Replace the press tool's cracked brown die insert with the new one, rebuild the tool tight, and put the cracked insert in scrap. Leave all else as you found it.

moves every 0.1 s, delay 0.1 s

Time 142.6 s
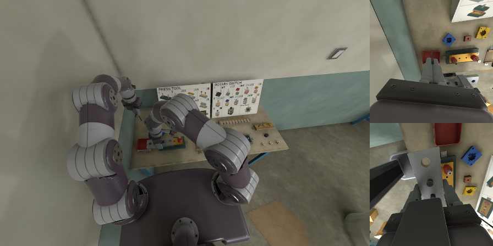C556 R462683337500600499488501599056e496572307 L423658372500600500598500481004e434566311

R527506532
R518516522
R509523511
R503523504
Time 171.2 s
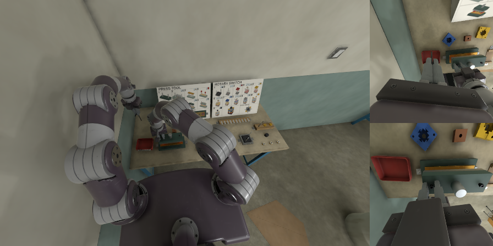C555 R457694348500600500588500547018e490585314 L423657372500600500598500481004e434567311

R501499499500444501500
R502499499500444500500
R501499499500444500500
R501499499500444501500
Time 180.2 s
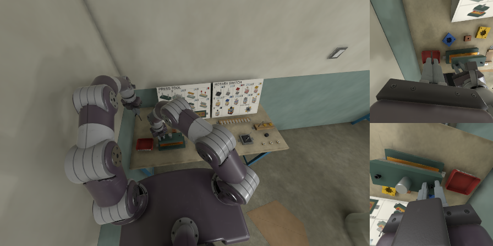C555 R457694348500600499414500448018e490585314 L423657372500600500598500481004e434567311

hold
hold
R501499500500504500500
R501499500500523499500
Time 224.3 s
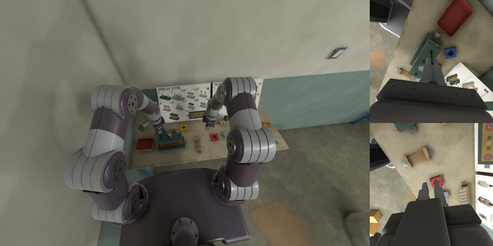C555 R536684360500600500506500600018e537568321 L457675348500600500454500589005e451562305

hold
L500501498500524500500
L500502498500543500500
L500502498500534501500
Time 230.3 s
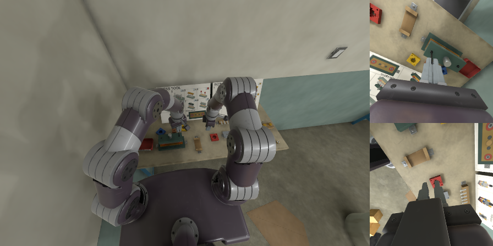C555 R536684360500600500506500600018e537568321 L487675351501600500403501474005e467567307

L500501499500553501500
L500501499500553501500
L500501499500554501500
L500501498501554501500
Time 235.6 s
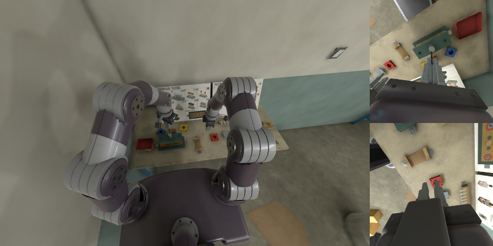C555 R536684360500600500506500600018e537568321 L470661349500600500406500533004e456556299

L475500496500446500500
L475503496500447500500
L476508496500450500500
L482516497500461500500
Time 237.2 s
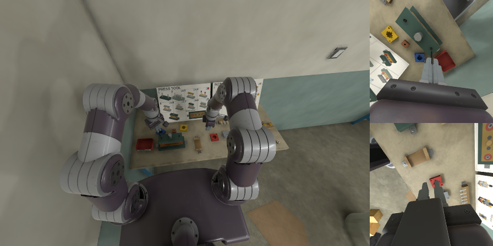C555 R536684360500600500506500600018e537568321 L455669348500600500428500431004e450559302

L502507497500494500500
L504514497500489500500
L503513498500492500500
L501508499
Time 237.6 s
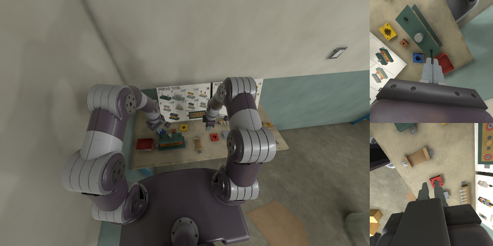C555 R536684360500600500506500600018e537568321 L456673347500600500436500424004e451561304

L500505498
L500504498
L500503498
hold
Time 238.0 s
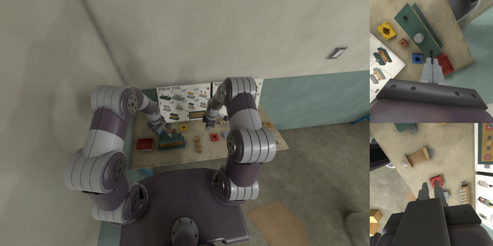C555 R536684360500600500506500600018e537568321 L456675347500600500436500424005e451562305

hold
L500501499500516500500
L500501499500530500500
L500501499500523500500
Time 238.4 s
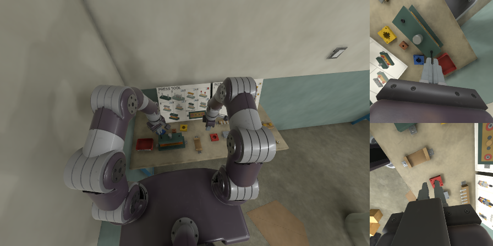C555 R536684360500600500506500600018e537568321 L456675348500600500419500442005e451562305

L500501499500510500500
hold
hold
L500501498499515500500
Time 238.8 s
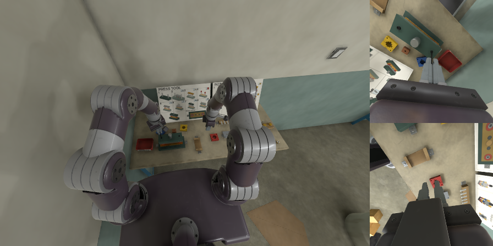C555 R536684360500600500506500600018e537568321 L456675348500600500417500445005e451562305

L500501498499526500500
L500501499500521500500
hold
hold
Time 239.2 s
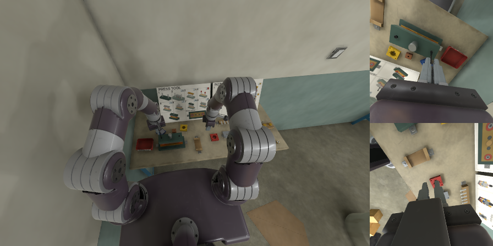C555 R536684361500600500506500600018e537568321 L456675348500600501406501466008e451562305

L500501499499502501500
hold
hold
L500501499500478500500
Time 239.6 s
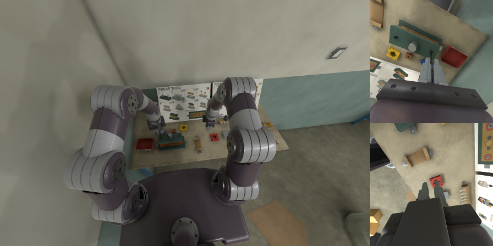C555 R536684361500600500506500600018e537568321 L456675347500600500406500466008e451562305

L500501499500459500500
L499501499500469500500
L499501499500488500500
hold
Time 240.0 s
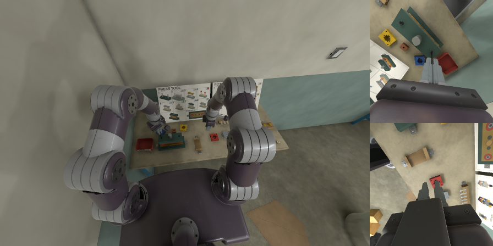C555 R536684360500600500506500600018e537568321 L456675347500600500427500432005e451562305

hold
L500495499
L499488499
L499478499
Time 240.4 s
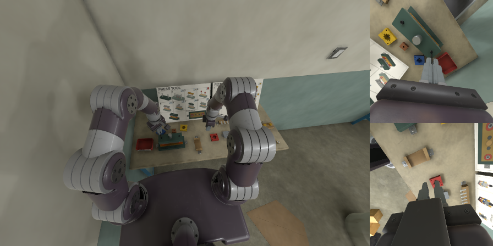C555 R536684360500600500506500600018e537568321 L456672347500600500427500432005e451561303

R498498498500500501517 L501471498500498499500
R490494495499499506500 L505473497499484495500
R481488491498497512500 L510481497499469490500
R473484489498496517500 L514491498497458486500
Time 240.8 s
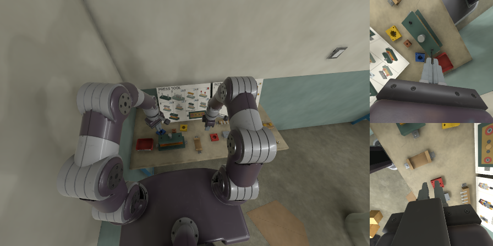C555 R532682359492600499504502600018e537566320 L458663347506600500444504417005e449555298

R470482489499496519500 L515498498495453484500
R468481489499495520500 L516503498493450483500
R468480488499495521500 L516504498490450482500
R468480488499495522500 L516504497487451482500
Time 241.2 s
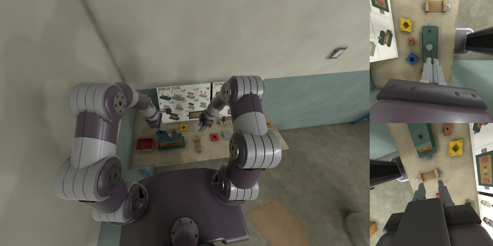C555 R520674354466594496497503600035e539564316 L465663346528596502512499401005e446556299

R469479489499496521500 L516503497485452482500
R469479489500496521500 L516503497482453481500
R468481488500496521500 L516504497479454481500
R466489488500497519500 L516504497477457481500
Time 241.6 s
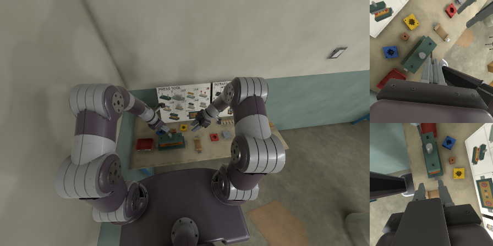C555 R506666350441580493491502600035e540564314 L472665345550587505567465435005e444558302

R465498489500497516500 L515503498475458481500
R469508492500498510500 L515503498472459480500
R476513495 L514503497472464481500
R487510497 L508501498482478488500
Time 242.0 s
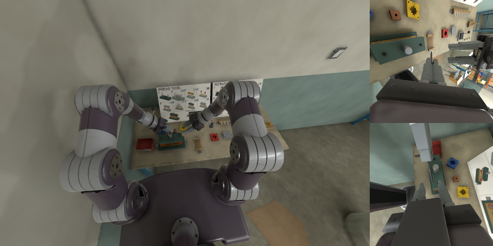C555 R494669347430571491488500599035e536569316 L479666345568573507573432500004e441563306

R496503497
hold
L501500498
R499500499
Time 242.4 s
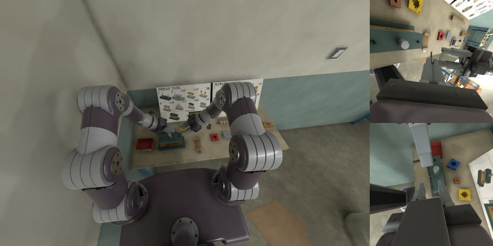C555 R493670347430571491488500599035e535569316 L480666345570571508571430509004e441564307

R493505499
R488510497501499500500
R485513496
R486512496501500501500
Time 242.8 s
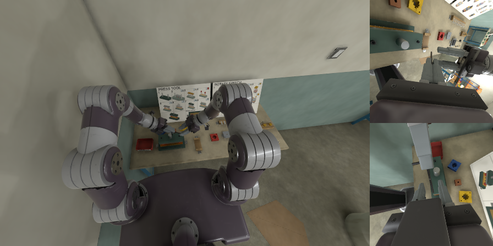C555 R488674346430571491487500599035e533572317 L480666345570571508571430509004e441564307

R491507497501500501500
hold
hold
R501499498500500500465
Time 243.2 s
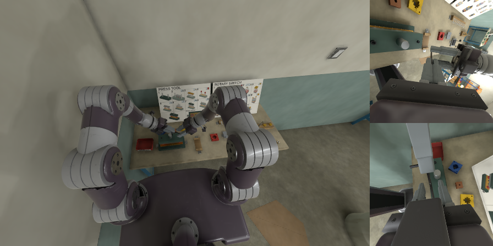C555 R486676346429570491487499599035e532574318 L480666345570571508571430509004e441564307

hold
hold
hold
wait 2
L500499499500499500540
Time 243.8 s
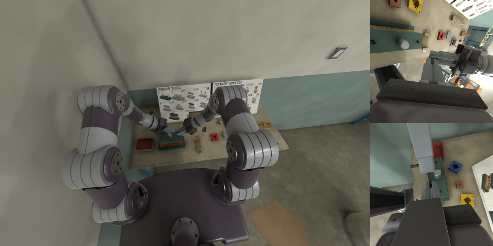C555 R486676346429570491486499599005e532574318 L480666345570571507571430509004e441564307

L500499499500499500540
L500499499500500500539
hold
hold
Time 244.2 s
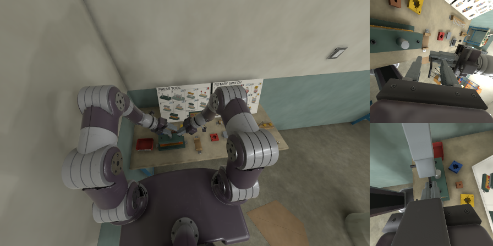C555 R486676346429570491487499599005e532574318 L480666345570571508571430509048e441564307

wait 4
L492491497
R502499500 L483482497501501501500
R512499501 L477481500504505504500
R525501502499502498500 L477485506508511508500
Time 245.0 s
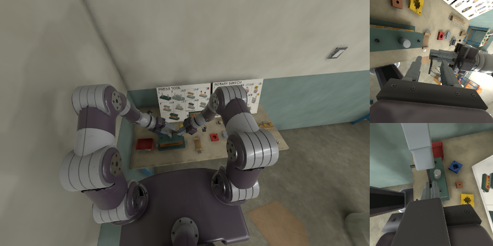C555 R487676346429570491486499599005e533574318 L475662344569572508571430507048e438560304

R537509502490510491500 L480496515514520514500
R542517501480519484500 L484506524519528520500
R536522500476526478500 L486512528520534523500
R529524498475529474500 L486512529519536523500
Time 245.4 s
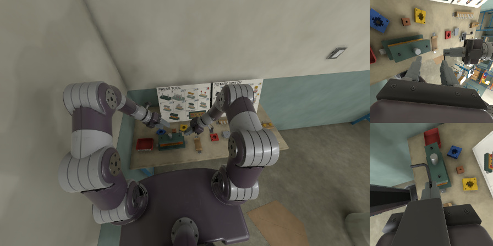C555 R502681347438578490507518598005e538573321 L467662352554584505581450469048e440560306

R524524496476532473500 L486511528516537522500
R523524496479534472500 L485511527513538522500
R523523496482535472500 L485511527510539522500
R523522496485536472500 L486510527507540521500
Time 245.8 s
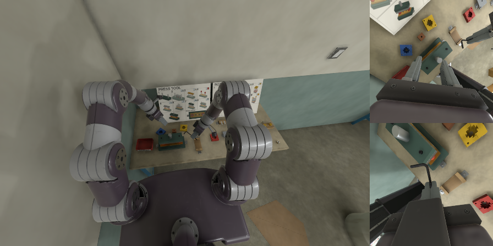C555 R514692345469593483566534567005e534574326 L461668366524597501553488416048e445565313

R524523497489537471500 L487509525504537520500
R523525498493536471500 L489508521502532517500
R520533499501532476500 L493505513501520510500
R515540500509526483500
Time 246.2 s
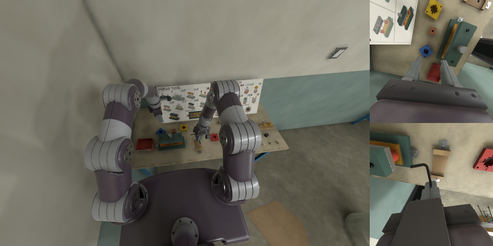C556 R522702344494598480596512526005e528581332 L456671374503600499514498401048e450573318

R508540501514515492500 L499499499501501501500
R501534502516506499500
R499522502511501501500
R500512500505500501500
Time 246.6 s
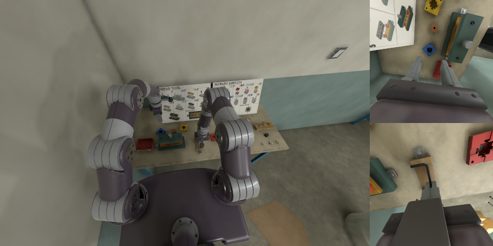C555 R525717345501600498600500508005e527591334 L456671375501600500512500401048e450572319

R500507500
R499506500
R499504499
hold
